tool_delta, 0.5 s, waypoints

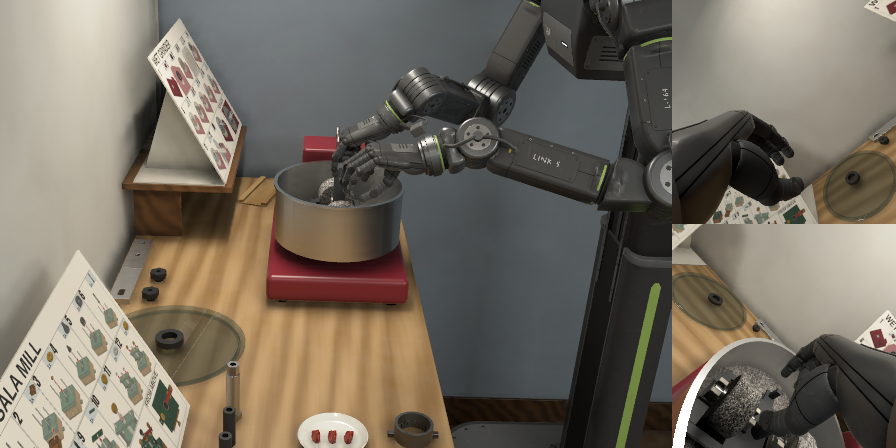R 54 557 1498, -15 99 4, -98 -15 -9, 27, tips 13 12 105, 13 67 105, 5 37 62, -9 34 56, -18 33 50. L 56 492 1250, -58 82 -2, 82 58 2, 22, tips 12 -22 104, 18 -57 106, 3 -57 106, -11 -58 102, -23 -59 92. Base. Camera 795, 2 40 91, 100 -5 0

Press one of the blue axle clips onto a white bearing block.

R407494423477501500489t500506500i501492500m500500500r500500500l500500499 L501499501500500500500i500500500m500500500l499500500 B500500500
